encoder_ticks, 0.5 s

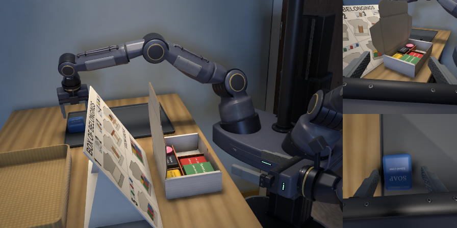R joints 17 52 -29 37 -11 80 -98, 547 -584 75, -12 -28 -95, -92 40 0, 79. L joints 34 40 13 79 51 93 49, 509 220 173, 3 -100 -7, -99 -2 -13, 110. Torso joints 388. Base. Camera 1075 589 586, -61 -69 -40, -74 67 -4
2245,2639,1714,2470,1922,2957,930,79,2435,2505,2192,2944,2630,3111,2608,110,388,0,0,2048

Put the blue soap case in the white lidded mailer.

2270,2666,1730,2408,1945,2994,928,79,2435,2506,2192,2943,2630,3111,2608,110,388,0,0,2048
